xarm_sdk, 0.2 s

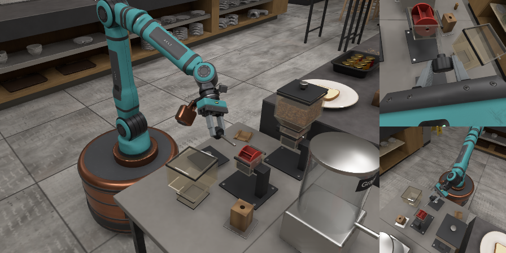R 686 -246 163, 50 -58 -64, -39 -81 43, 40. Camera 1035 -1035 752, -42 72 -54, 87 49 -3
arm.set_servo_cartesian([686.2, -245.7, 163.4, 146.0, -39.2, -2.6])
arm.set_gripper_position(311)

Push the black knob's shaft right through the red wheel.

arm.set_servo_cartesian([690.8, -244.2, 138.1, 141.0, -37.9, 7.6])
arm.set_gripper_position(234)
